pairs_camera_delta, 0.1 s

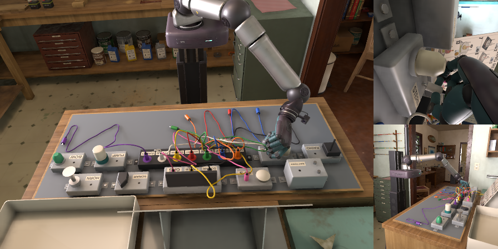R 271 96 973, -71 60 37, 15 64 -75, 1, tips 17 37 105, 19 60 107, 6 45 62, -10 43 56, -22 42 51. Base. Camera 1708, -6 -73 -68

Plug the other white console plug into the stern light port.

position x=+8 y=+0 z=+2 rotation rx=+0.1 ry=+0.0 rz=+0.0 grip=-1 thumb thumb_x=+3 thumb_y=+17 thumb_z=-10 index index_x=+2 index_y=-15 index_z=-8 middle middle_x=+0 middle_y=+0 middle_z=+0 ring ring_x=+0 ring_y=+0 ring_z=+0 little little_x=+0 little_y=+0 little_z=+0
